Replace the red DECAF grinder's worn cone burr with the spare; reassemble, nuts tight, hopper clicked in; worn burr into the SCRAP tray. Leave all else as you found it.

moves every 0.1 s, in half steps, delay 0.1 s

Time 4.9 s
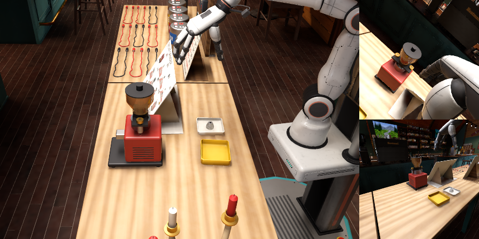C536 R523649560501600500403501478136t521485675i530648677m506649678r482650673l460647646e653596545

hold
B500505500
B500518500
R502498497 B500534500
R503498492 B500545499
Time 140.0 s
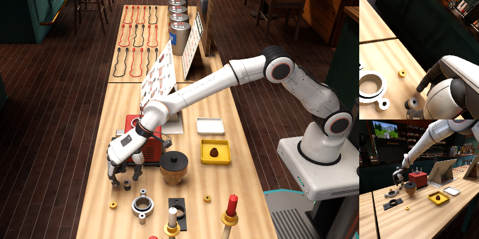C536 R460733479500600500410500457028t521532677i522601678m509562606r486557593l470556584e582627513

R502530501t500506500
R502514501t500505500i500496500
R502502501t500504500i500496500
Rt500504500
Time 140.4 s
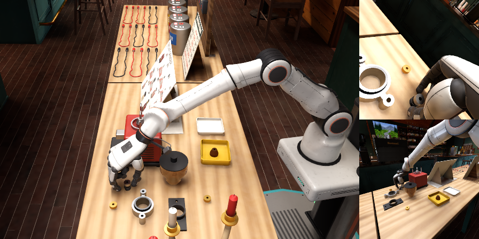C536 R460739479500600500410500457020t522539677i522597678m509562606r486557593l470556584e580629512

Rt500504500i500496500
Rt500504500i500496500
Rt500504500
Rt500504500i500496500
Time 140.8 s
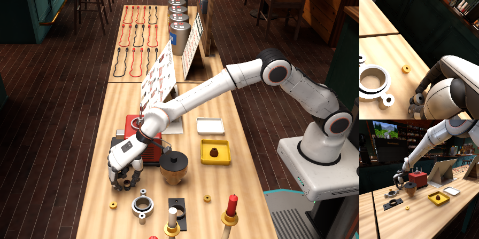C536 R460739479500600500410500457013t522544677i522592678m509562606r486557593l470556584e580629512

Rt500505500i500496500
Rt500505500i500496500
Rt500505500i500496500
Rt500504499i500496499m500500499
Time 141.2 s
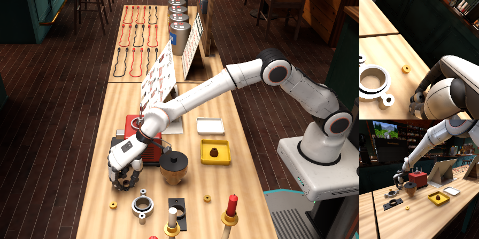C536 R460739479500600500410500457007t522548677i522589678m509562606r486557593l470556584e580629512

Rt500510497i501490497m500500496r500500497l500500497
R502496501t501516494i502484494m500499495r500500496l501500496
R502480501t501517494i502484495m500500495r500500496l501501496
R502460501t502518494i503483495m500500495r500500496l501501496
R502440504m500500496r500500496l501501496
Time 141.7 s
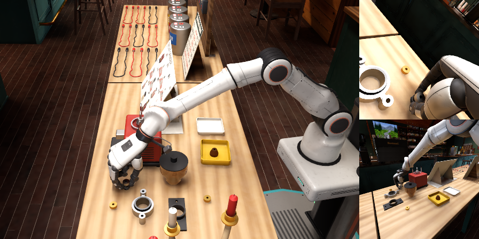C536 R460736479500600500410500457004t522549676i522587678m509562601r486557589l470556580e580629513

R502430508m500500496r500501496
R503414511m500500496r500501496l500501497
R503404514m500500496r500501496l500501497
R505398518m500500496r499501496l500501497
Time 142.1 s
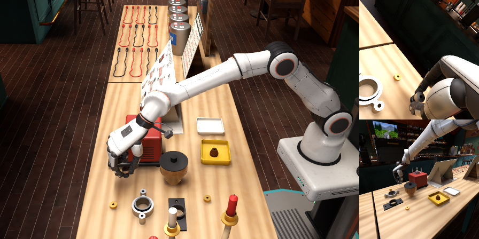C536 R460720480499600500410499457004t522549676i522587678m510563595r486558584l470557576e585623514

R507400523m500500496r499501497l500501497
R507402530
R507406538m500501497r500502498l500501498
R509408546
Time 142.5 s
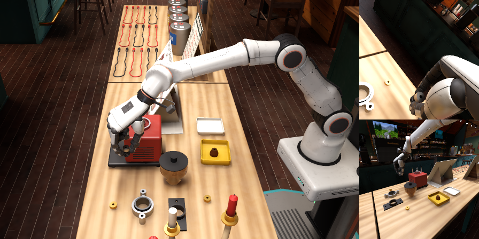C536 R461699486499600500410499457005t522549676i522587678m510563591r486559581l469559573e590618516

R511414554
R513432570
R515452585
R517476593
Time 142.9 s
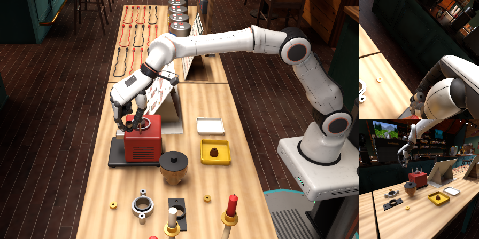C536 R463682499499600500410499457005t522549676i522587678m510564589r486560580l469559572e595614521

R518492599
R518500599
R516500591
R513506565501500498500
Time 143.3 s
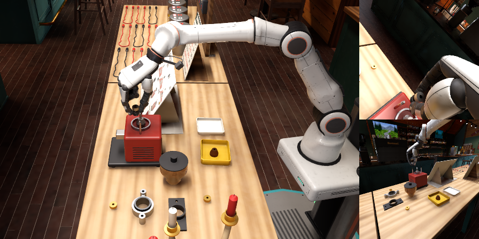C536 R467681520499600499410499457005t522549676i522587678m510564589r486560580l469559572e598612528

R509514539
R504510517
hold
hold
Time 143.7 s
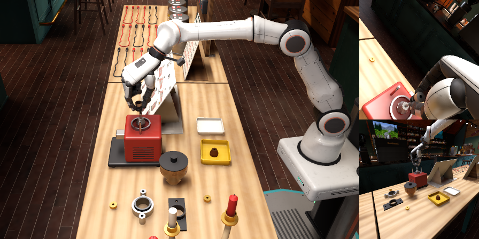C536 R468683527500600500410500457005t522549676i522587678m510564589r486560580l469559572e598612531

hold
R503498499
R506500502
R511504502
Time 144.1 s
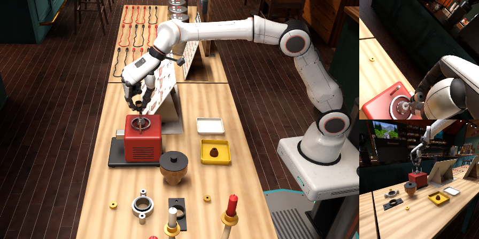C536 R468683527500600500410500457005t522549676i522587678m510564589r486560580l469559572e598612531

R509504501
R504502500
R503504499
R503506499
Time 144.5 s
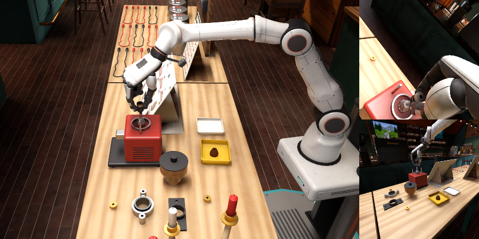C536 R469684528500600500410500457005t522549676i522587678m510564589r486560580l469559572e599611531

R503508499
R502506501
R502506501
R502504501
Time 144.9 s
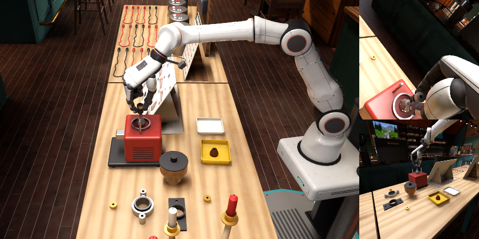C536 R469686528500600500410500457005t522549676i522587678m510564589r486560580l469559572e599611531

R503502499
hold
hold
R501502498
R500506500
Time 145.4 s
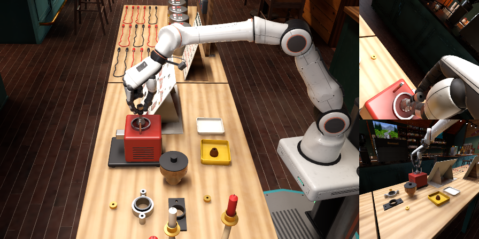C536 R469687528500600500410500457005t522549676i522587678m510564589r486560580l469559572e599611531

R502508501
R503508499
R503506499
R503506499
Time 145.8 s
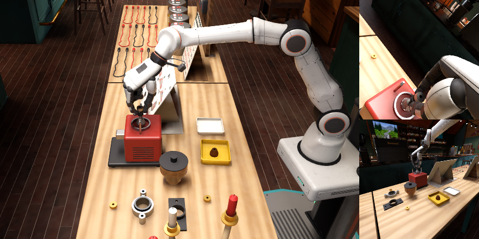C536 R469689527500600500410500457005t522549676i522587678m510564589r486560580l469559572e598611531

R502506501
R502506501
R502506501
R503508499
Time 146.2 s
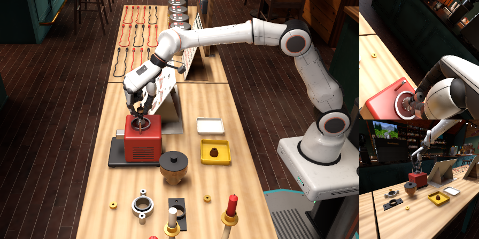C536 R469691527500600500410500457005t522549676i522587678m510564589r486560580l469559572e598611531

R503508499
R501504498t502513496i501487496r499501500
R500502500t501504499i501496499r500501500
R502502501t500499500i500501500r500499500
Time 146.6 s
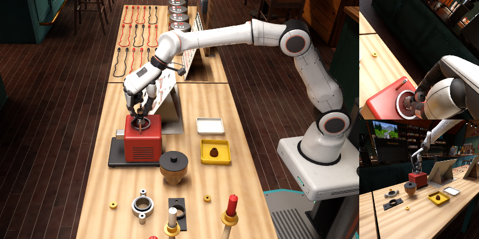C536 R469692527500600500410500457005t522549676i522587678m510564589r486560580l469559572e598612531

Rt500499500r500499500
Rt500499500i500502500
Rt500498500i500502500
R501496498t500493500i500506500m500499502r500500502l500499502
R498478499t499486500i499511500m500500503r500499503l501496504
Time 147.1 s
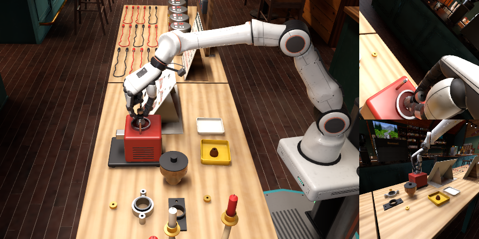C536 R469693527500600500410500457009t522547677i522590678m510564589r486560580l469559572e598612531

R494460498t500487500i499511500m499498510r500498508l500499506
R497468498i499506500m499500508l501499504
R501490498m499500509l501499508
Rt500499500m500500507r500500503
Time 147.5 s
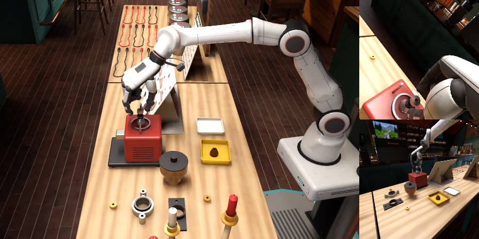C536 R468687527500600500410500457028t521533677i521601678m509562598r486558587l469557577e598612531

Rm500499505r500500503l501499506
R500498500m500500503r500500503
R486498491m500500502r500500503
R476498482r500500503
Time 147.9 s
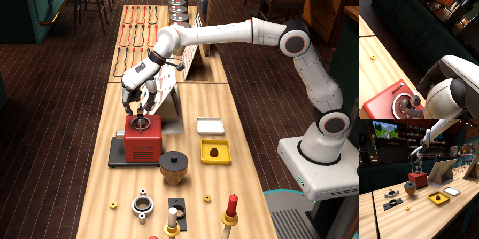C536 R468688527500600500410500457028t521532677i521602678m509561604r486557591l470555584e597612531

R480500471
R489498465
R481498467t501508499
R469496478t501512499
